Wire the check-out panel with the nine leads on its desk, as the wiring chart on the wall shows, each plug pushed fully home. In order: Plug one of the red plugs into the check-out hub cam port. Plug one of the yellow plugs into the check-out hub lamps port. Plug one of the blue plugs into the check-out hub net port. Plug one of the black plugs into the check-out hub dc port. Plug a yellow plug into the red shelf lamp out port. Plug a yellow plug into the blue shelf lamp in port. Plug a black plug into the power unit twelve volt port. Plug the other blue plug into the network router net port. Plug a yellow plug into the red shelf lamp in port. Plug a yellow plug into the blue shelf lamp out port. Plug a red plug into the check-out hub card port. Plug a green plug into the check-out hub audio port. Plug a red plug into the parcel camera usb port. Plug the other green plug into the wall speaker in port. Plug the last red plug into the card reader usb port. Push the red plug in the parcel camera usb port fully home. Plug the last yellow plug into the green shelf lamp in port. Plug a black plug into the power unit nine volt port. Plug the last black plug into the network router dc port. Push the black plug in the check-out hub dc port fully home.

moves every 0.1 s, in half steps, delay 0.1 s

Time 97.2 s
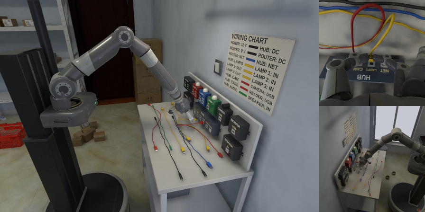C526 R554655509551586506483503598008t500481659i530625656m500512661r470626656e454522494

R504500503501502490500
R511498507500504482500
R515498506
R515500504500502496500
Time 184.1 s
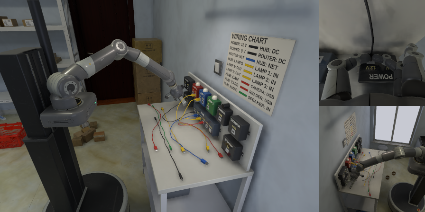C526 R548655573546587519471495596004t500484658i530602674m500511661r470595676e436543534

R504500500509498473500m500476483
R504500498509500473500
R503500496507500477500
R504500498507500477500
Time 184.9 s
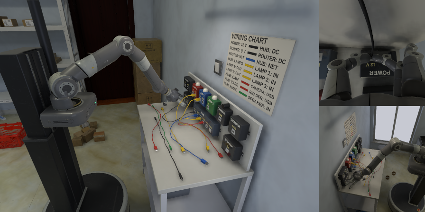C526 R549655573573562528468496595004t500484658i530602674m500511661r470595676e450535516

R516496502
R518496502
R522496501
R525496503
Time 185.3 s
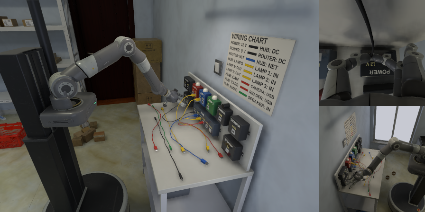C526 R549655573575560529467495594004t500484658i530602674m500511661r470595676e451536514

hold
hold
hold
hold
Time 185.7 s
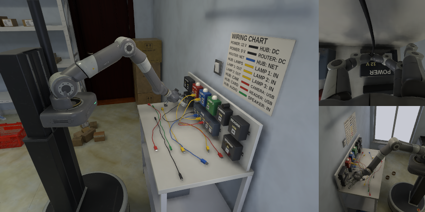C526 R550655573575560529467495594004t500484658i530602674m500511661r470595676e451536514

hold
hold
R506500499
R502500500
R498500500
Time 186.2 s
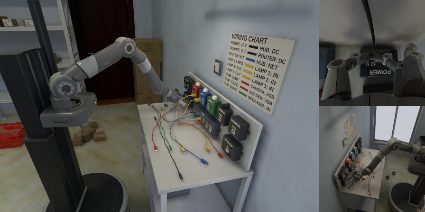C526 R551655574575559530466495594004t500484658i530602674m500511661r470595676e452536514

R494500501
hold
hold
R498500500t500511493i500505497m500481487
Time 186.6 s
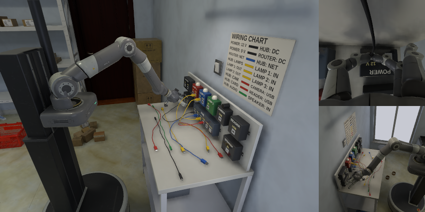C526 R551655574575559529467495594004t500484658i530602674m500511661r470595676e451536514

Rt500504498i500502499m500493496
R500500500t500499500i500499500m500501500
R498498500t500498500i500498501m500502500
R494490499t500496500m500504500
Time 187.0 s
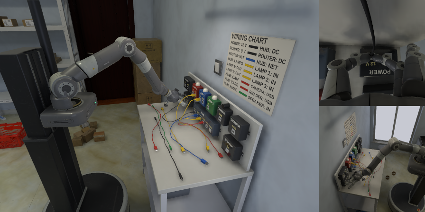C526 R550655574575559529467495594004t500484658i530602674m500511661r470595676e451536514

R488482497500502502500t500495500i500497502m500505500
R485476496499502508500t500492500i500511493m500510499r500514493
R483476496495502513500t500495500i500512492m500508499r500517491
R483478494492502521500i500518487m500505499r500517490
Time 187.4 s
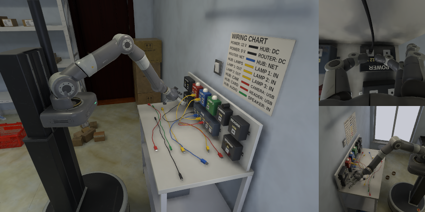C526 R548651573573562528468494595018t500478658i530606671m500519661r470602673e449532514

R481478496493502525500i500511491r500516489
R484478498495502523500i500507495r500513490
R486480500494502521500i500507494
R488480501496502519500i500506495r500503497
